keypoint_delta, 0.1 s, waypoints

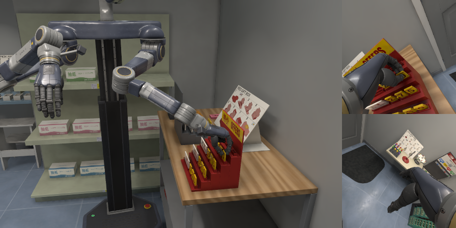R -365 285 817, 0 100 0, 25 0 -97, 96, tips 15 -12 123, 21 106 124, 4 106 125, -13 107 122, -28 104 102. L 219 533 975, 25 97 5, -95 25 -17, 6, tips 15 -40 124, 24 -60 125, 6 -61 125, -10 -42 56, -22 -42 51. Base. Camera 700, 0 35 94, 100 -1 0

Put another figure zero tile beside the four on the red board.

R501500500 L498492500496501499504499501t500504500i500499500m499500500r500501502l501500500 B500500499
